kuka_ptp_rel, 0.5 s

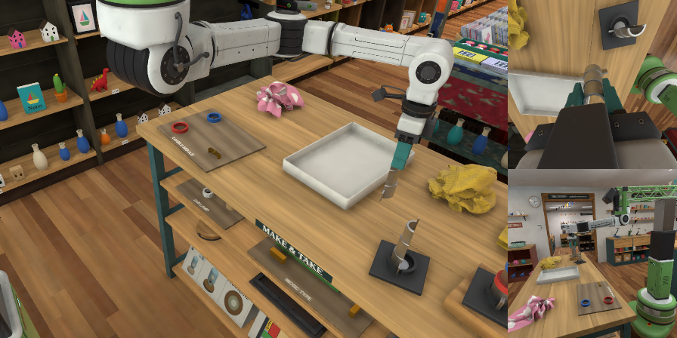R joints -18 83 87 82 -82 -92 0, 812 -225 229, -1 0 -100, -90 -44 0, 38. Torso joints 551. Base. Camera 86 -628 757, 48 63 -61, 82 -58 4

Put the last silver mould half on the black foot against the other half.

PTP_REL {A1 16.56, A2 -1.14, A3 -1.80, A4 -15.99, A5 2.01, A6 1.04, A7 -0.46}
GRIP(30.4)
SET_torso({t1 -1.2})
